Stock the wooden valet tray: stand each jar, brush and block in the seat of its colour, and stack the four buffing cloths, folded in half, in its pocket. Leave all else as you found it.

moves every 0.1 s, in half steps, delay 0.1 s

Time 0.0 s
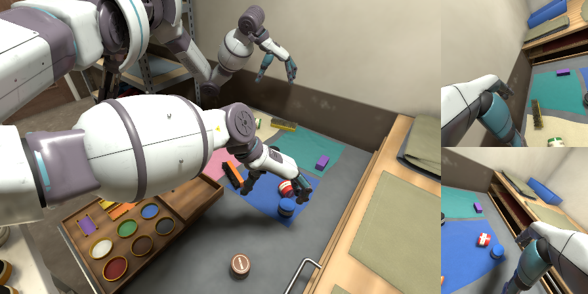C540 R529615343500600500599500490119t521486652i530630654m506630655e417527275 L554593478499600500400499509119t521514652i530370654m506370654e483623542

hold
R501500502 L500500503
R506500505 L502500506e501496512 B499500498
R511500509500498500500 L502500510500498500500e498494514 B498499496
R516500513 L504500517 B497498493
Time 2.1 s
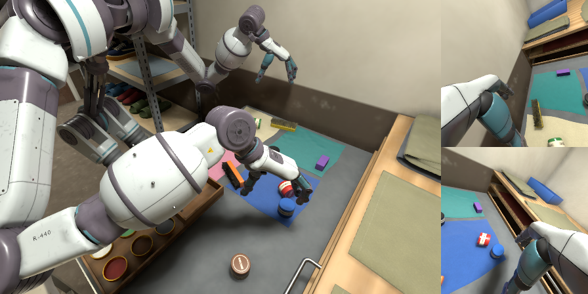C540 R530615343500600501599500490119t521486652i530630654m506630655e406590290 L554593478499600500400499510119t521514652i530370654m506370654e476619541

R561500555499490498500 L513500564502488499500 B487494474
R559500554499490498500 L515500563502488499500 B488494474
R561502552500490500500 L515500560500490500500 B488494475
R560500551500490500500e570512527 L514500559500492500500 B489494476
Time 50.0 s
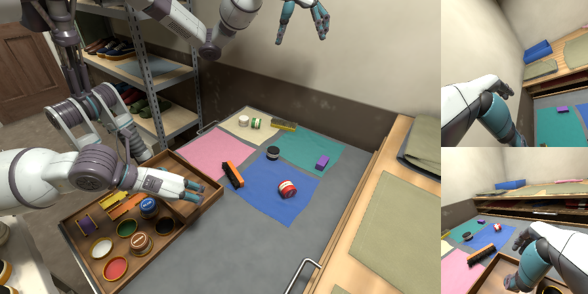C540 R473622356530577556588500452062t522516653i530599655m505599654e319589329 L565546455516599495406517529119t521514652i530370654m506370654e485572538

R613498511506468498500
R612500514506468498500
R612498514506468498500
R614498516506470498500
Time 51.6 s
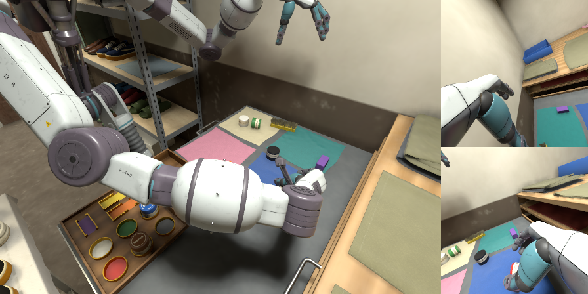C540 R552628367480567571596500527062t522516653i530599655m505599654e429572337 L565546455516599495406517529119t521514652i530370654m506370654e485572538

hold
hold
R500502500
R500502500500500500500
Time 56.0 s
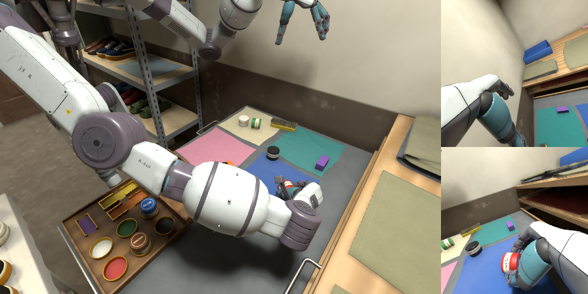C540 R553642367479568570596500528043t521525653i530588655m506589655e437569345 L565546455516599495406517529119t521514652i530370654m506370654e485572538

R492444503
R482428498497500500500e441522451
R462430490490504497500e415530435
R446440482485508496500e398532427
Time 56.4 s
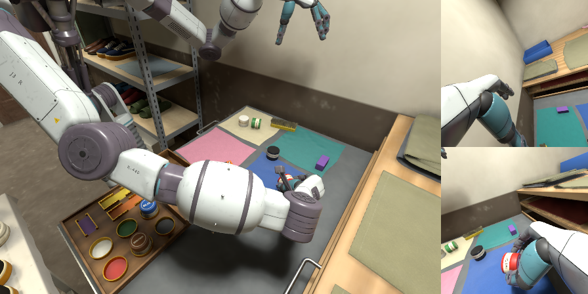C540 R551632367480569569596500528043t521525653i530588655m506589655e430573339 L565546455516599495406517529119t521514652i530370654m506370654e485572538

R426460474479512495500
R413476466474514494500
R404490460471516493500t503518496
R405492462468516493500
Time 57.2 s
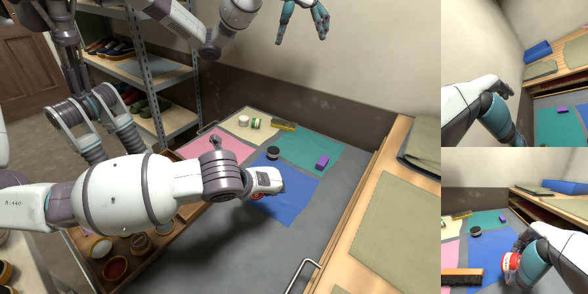C540 R519623352497592540600500508043t522526653i530588655m506589655e382579312 L565546455516599495406517529119t521514652i530370654m506370654e485572538

R406496460467516501500
R408494462467516501500
R410494463466518504500
R410496463466518504500
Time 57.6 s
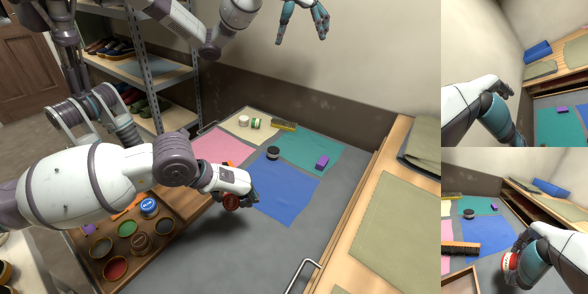C540 R501622344502598518600499496043t523526653i530588655m506589655e362577306 L565546455516599495406517529119t521514652i530370654m506370654e485572538

R409496461465516505500
R409498461464516508500
R409498461465518510500
R411500460465518510500
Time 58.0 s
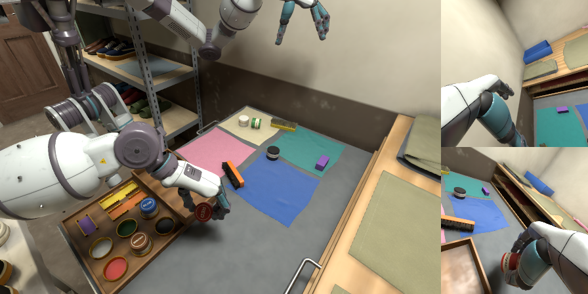C540 R482621335500600494599499484043t523526653i530588655m506589655e347574303 L565546455516599495406517529119t521514652i530370654m506370654e485572538

R411500460465518510500
R411500460466518511500e457480494
R412500461466518514500e463480492
R411500460466518514500
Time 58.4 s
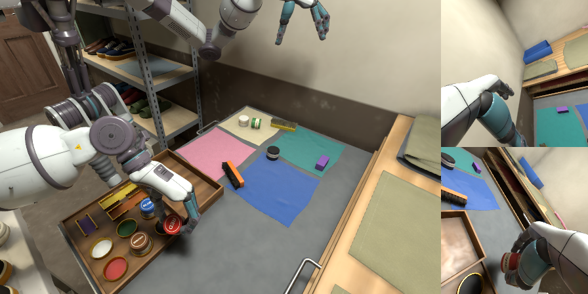C540 R464621326493596472596499472043t523526653i530588655m506589655e336571302 L565546455516599495406517529119t521514652i530370654m506370654e485572538

R411502460467518516500
R411504460465518517500
R415516462468518517500
R417534465470518516500
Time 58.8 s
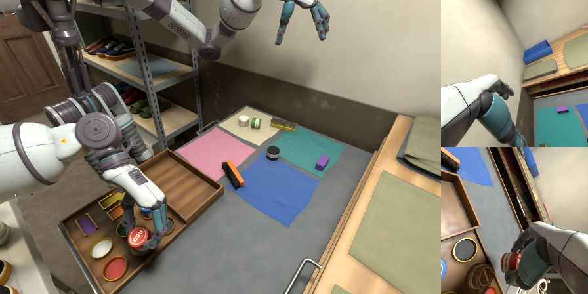C540 R446620318481586453592499461043t523526653i530588655m506589655e328567302 L565546455516599495406517529119t521514652i530370654m506370654e485572538

R429552472476514514500t500517497
R445562480482510513500e486510512
R463554489490508510500e494510509
R478536493493506505500
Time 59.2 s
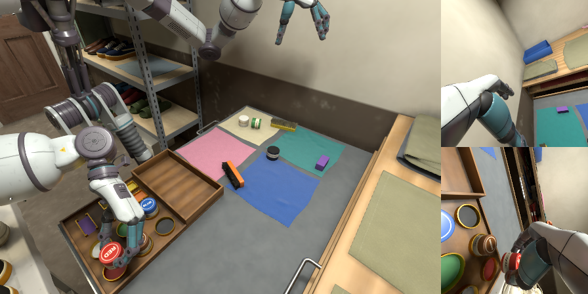C540 R431628311469576442588499452043t522525653i530588655m506589655e322567304 L565546455516599495406517529119t521514652i530370654m506370654e485572538

R490516497497502502500
hold
hold
hold
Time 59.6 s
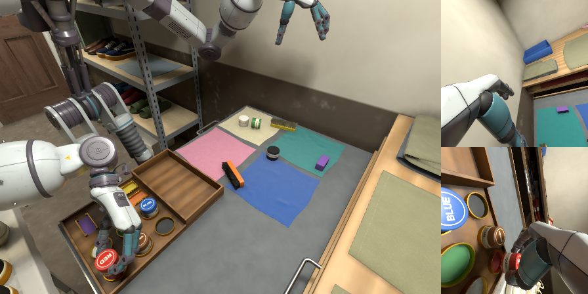C540 R428633311466573441587500450043t522525653i530588655m506589655e322568305 L565546455516599495406517529119t521514652i530370654m506370654e485572538

hold
R500502503
R498506504
R499508506
R499510506
R501510504
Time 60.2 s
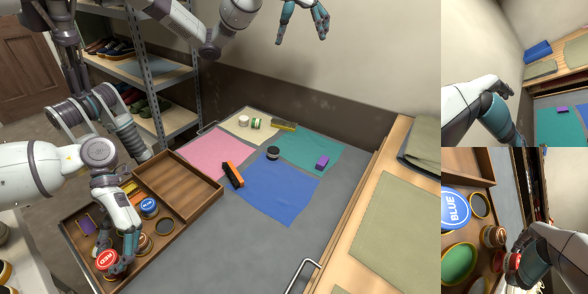C540 R427634311466573441587500450043t522525653i530588655m506589655e322569305 L565546455516599495406517529119t521514652i530370654m506370654e485572538

R500512503
R500510500
R500512500
R500512500
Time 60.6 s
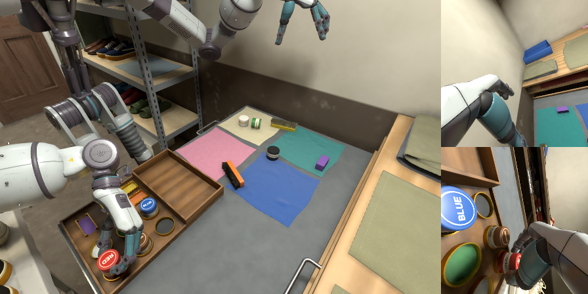C540 R427636312466573441587500450043t522525653i530588655m506589655e322570306 L565546455516599495406517529119t521514652i530370654m506370654e485572538

R500512500
R500510500
R500510500
R500510500
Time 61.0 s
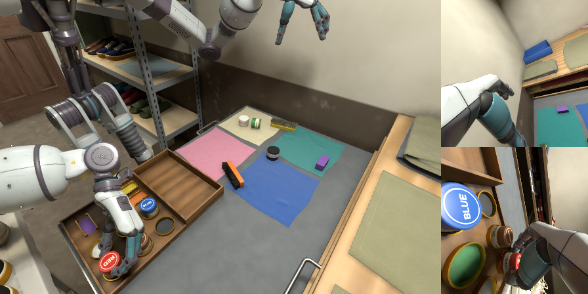C540 R427639312466573441587500450043t522525653i530588655m506589655e322571307 L565546455516599495406517529119t521514652i530370654m506370654e485572538

R500510500
R500510500
R500498500
hold
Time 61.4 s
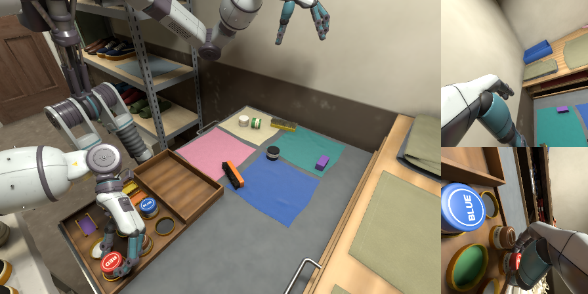C540 R428640312466573441587500450043t521526653i530588655m506589654e322571307 L565546455516599495406517529119t521514652i530370654m506370654e485572538

hold
hold
R500500500t502518497m500493498
hold
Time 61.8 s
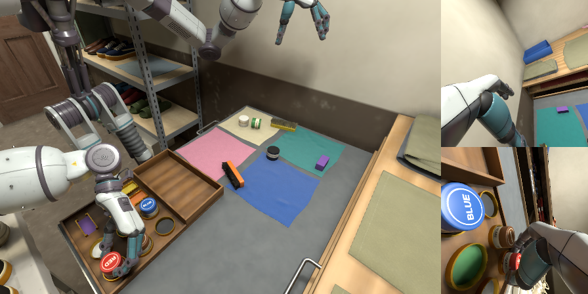C540 R428640312466573441587500450043t522525653i530588655m506589654e322571307 L565546455516599495406517529119t521514652i530370654m506370654e485572538

Rt502513498i499491498m500495499
Rt500504499i500497499m500498499
Rt499500500i500501500m500501500
Rt499500500
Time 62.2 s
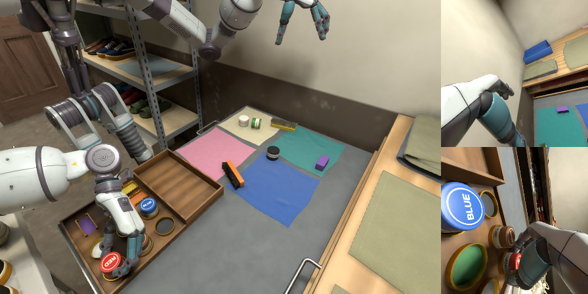C540 R428640312466573441587500450044t522524653i530588655m506589654e322571307 L565546455516599495406517529119t521514652i530370654m506370654e485572538

Rt499500500i500501500m500501500
Rt500499500i500501500m500501500
Rt500497500i500503500m500503500
Rt500495500i500506500m500505500
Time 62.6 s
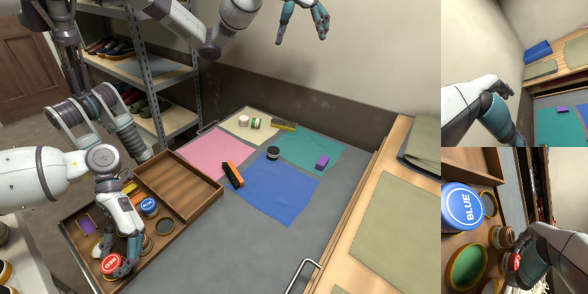C540 R428640312466573441587500450047t522523653i530590655m506591655e322571307 L565546455516599495406517529119t521514652i530370654m506370654e485572538

Rt500497500
hold
hold
Rt500501500
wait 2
R500498500
R500490500
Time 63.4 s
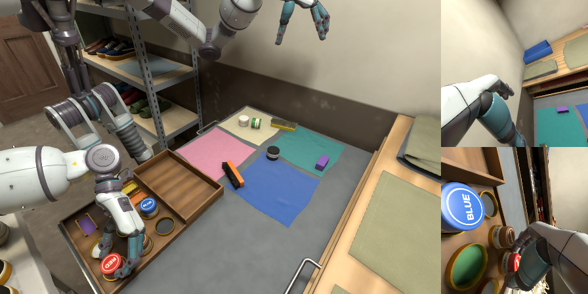C540 R428640312466573441587500450055t522521653i530596655m506596655e322571307 L565546455516599495406517529119t521514652i530370654m506370654e485572538

R500478500
R500456500
R502436503
R518426515500498500500
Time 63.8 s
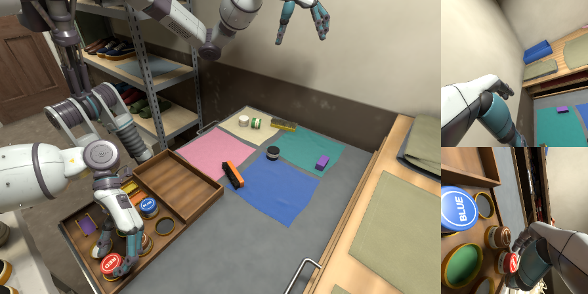C540 R428635312466573441587500450055t522521653i530596655m506596655e322570306 L565546455516599495406517529119t521514652i530370654m506370654e485572538

R536430531500496500500e538512495
R558456552500494500500e561538511
R572482564501492502500e576556528
R578496570500490503500e581564539
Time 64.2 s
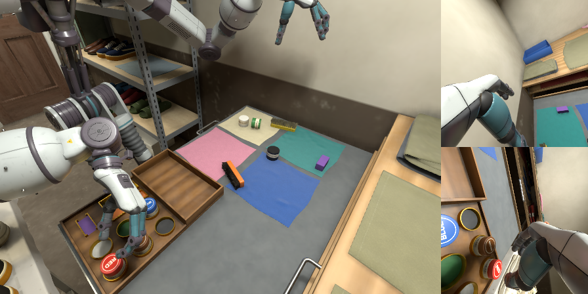C540 R434622317469574440588499453055t522521653i530596655m506596655e328572305 L565546455516599495406517529119t521514652i530370654m506370654e485572538

R579498572498490501500e584558539
R579498572500490500500e584552539
R578498570502490499500e583546542
R578500570502490499500e583542542
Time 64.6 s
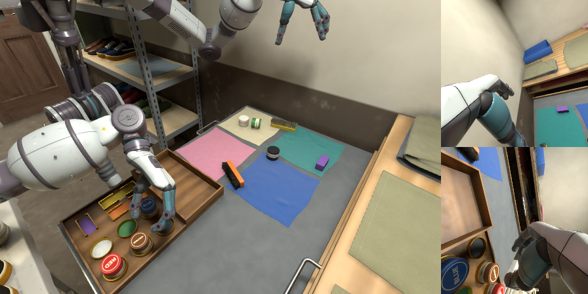C540 R450621331472573438591500459055t522521653i530596655m506596655e345583313 L565546455516599495406517529119t521514652i530370654m506370654e485572538

R576500571500490500500e583536542
R578498570500490500500e584532544
R578496570502490499500e583528545
R579500572502490499500e581524546
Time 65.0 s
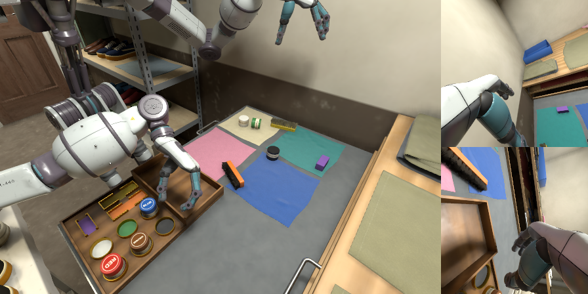C540 R466621345476573436594500465055t522521653i530596655m506596655e362591322 L565546455516599495406517529119t521514652i530370654m506370654e485572538

R578498570502490499500e578518545
R578498570500488500500e576514547
R578498570502488499500e576512547
R578498570502490499500e575510548
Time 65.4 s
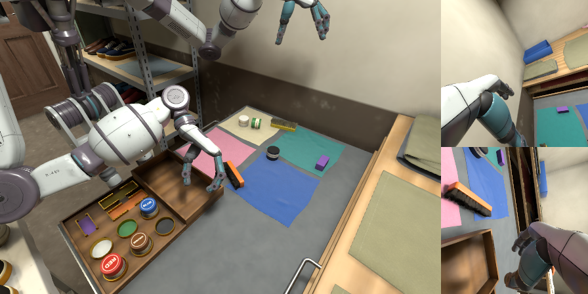C540 R482620359480573435596500471055t522521653i530596655m506596655e378595331 L565546455516599495406517529119t521514652i530370654m506370654e485572538

R578496570502490499500e573504549
R578498570502490499500e572502550
R578498570502490499500e570498551
R576500571502488499500e568498552
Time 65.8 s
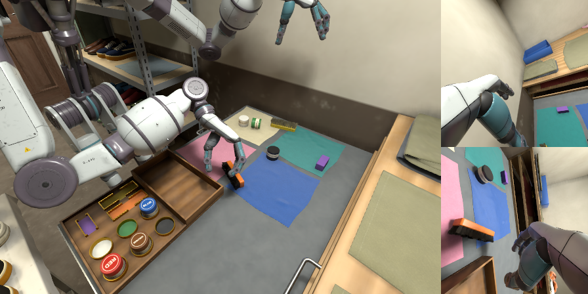C540 R498620374485574434598500478055t522521653i530596655m506596655e394596342 L565546455516599495406517529119t521514652i530370654m506370654e485572538

R578496570500488497500e567492551
R575500569502490499500e565492552
R578498570502490499500e567488553
R578498570502488499500e563486556
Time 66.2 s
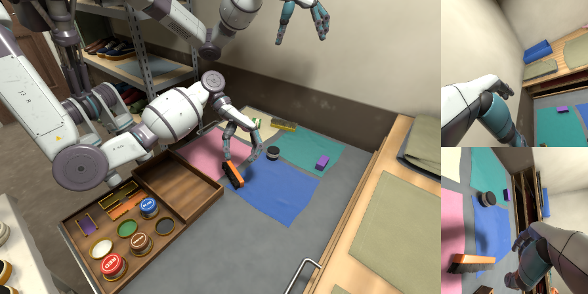C540 R514620388489574433599500484055t522521653i530596655m506596655e408595353 L565546455516599495406517529119t521514652i530370654m506370654e485572538

R578498570502488499500e561482555
R578500570502488499500e561476552
R576506571502490499500e577456534
R574520568502490499500e588438514
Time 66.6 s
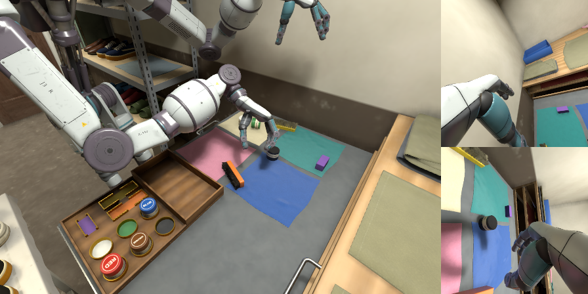C540 R530619402494574433600501492055t522521653i530596655m506596655e422591364 L565546455516599495406517529119t521514652i530370654m506370654e485572538

R572532562502490499500e589428509
R560546551502492499500e574434512
R546548541503494498500e558446513
R528540527504496499500e538464510
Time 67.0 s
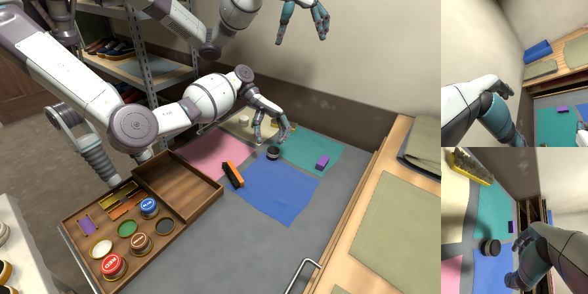C540 R544625415498573432600500497055t522521653i530596655m506596655e439578369 L565546455516599495406517529119t521514652i530370654m506370654e485572538

R518526515e522478504
R509512506e509488499
hold
R500502500502498499500
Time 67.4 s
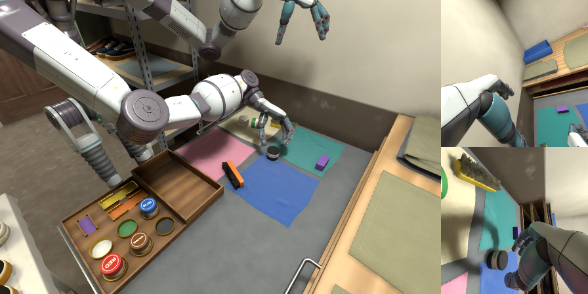C540 R548631419499574433600500499055t522521653i530596655m506596655e445573371 L565546455516599495406517529119t521514652i530370654m506370654e485572538

R498500501
hold
Rt500497500i500503500m500503500
Rt500493500i500506500m500507500
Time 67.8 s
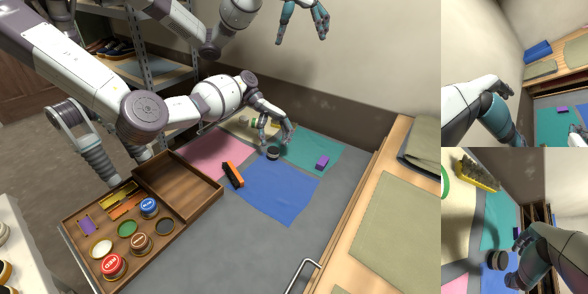C540 R548631419500574433600500500055t522521653i530596655m506596655e445573370 L565546455516599495406517529119t521514652i530370654m506370654e485572538

Rt500493500i500506500
hold
hold
Rm500501500
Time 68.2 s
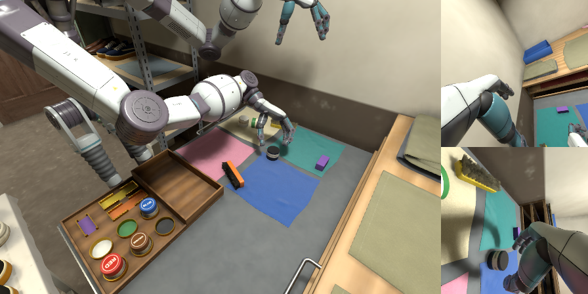C540 R548631419500574433600500500068t522514653i530602655m506602655e445573370 L565546455516599495406517529119t521514652i530370654m506370654e485572538

R500502500t500499500
R500506500
R501512502
R501520502
R501528502
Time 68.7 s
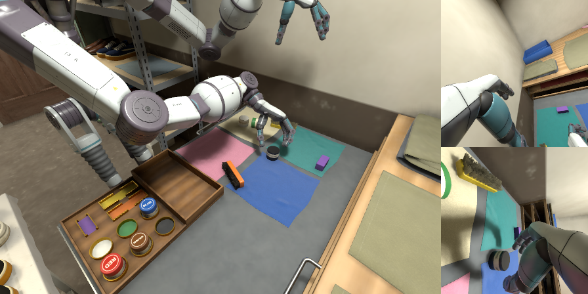C540 R548632419500574433600500500069t522513653i530602655m506603655e445573371 L565546455516599495406517529119t521514652i530370654m506370654e485572538

R500534503
R501534504
R501530504
R501524502
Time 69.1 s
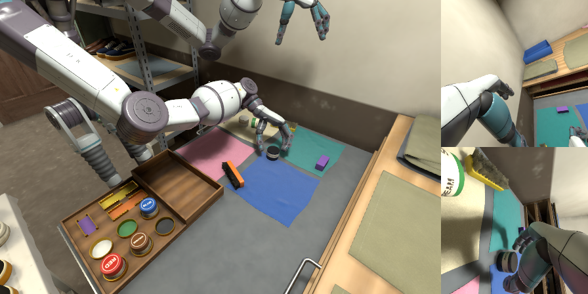C540 R549639419500574433600500500069t522513653i530602655m506603655e444575374 L565546455516599495406517529119t521514652i530370654m506370654e485572538

R501518502
R501510502
hold
hold
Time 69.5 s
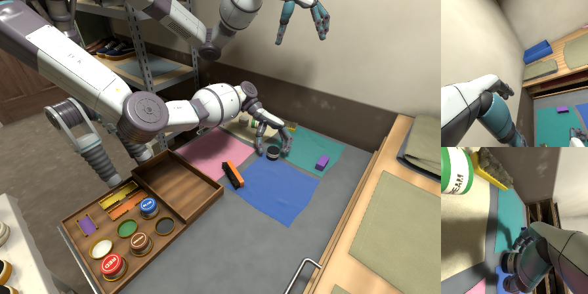C540 R549642420500574433600500500069t522513653i530602655m506603655e443576375 L565546455516599495406517529119t521514652i530370654m506370654e485572538

hold
Rt500503500i499497500m500496500
Rt500505500i499495500m500495500
Rm500495500
Rt500504500i500495500m500495500
Rt500504500i500495500m500495500
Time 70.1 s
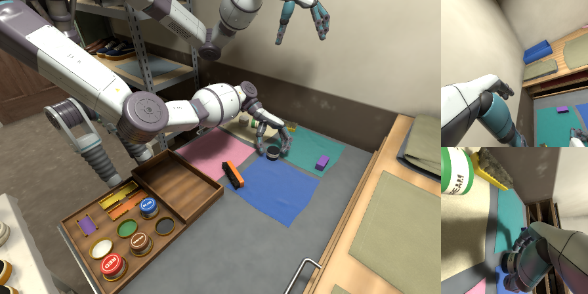C540 R549642420500574433600500500061t522517653i529598655m506599655e443576375 L565546455516599495406517529119t521514652i530370654m506370654e485572538

Rt500504500i500495500m500495500
Rt500504500i500494500m500495500
Rt500504500i500494500m500495500
Rt500504500i500494500m500495500
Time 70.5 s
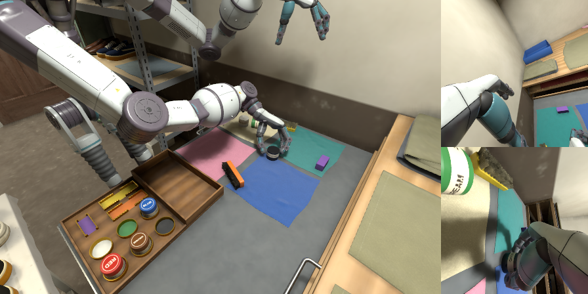C540 R549642420500574433600500500051t522521653i529592655m506593655e443576375 L565546455516599495406517529119t521514652i530370654m506370654e485572538

Rt500505500i500494500m500495500
Rt500503499i500497499m500499499
Rt500510498i500494498m500498499
Rt501517497i500491498m500496499
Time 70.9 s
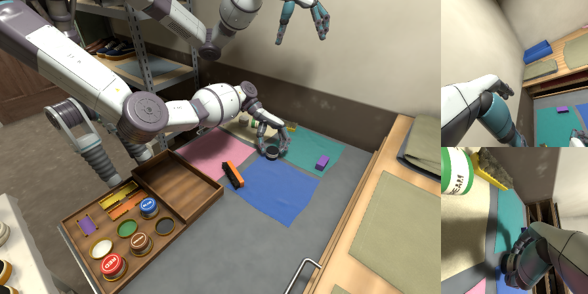C540 R549642420500574433600500500045t522523653i529587655m506589654e443576375 L565546455516599495406517529119t521514652i530370654m506370654e485572538

Rt501518497i500489498m500495499
Rt501518497i500488498m500493499
Rt501518497i500487497m500492498
hold
hold
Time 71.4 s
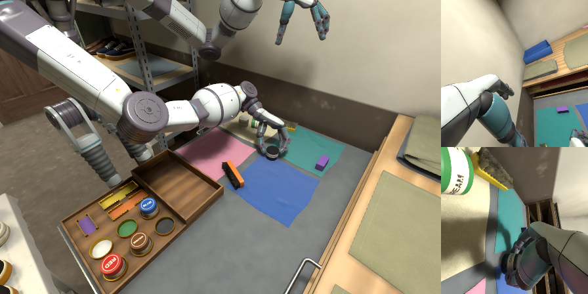C540 R549642420500574433600500500042t522525653i530586655m506588655e443576375 L565546455516599495406517529119t521514652i530370654m506370654e485572538

R500490500
R500476500
R500452500e511484480
R498434494503500500500e511480470
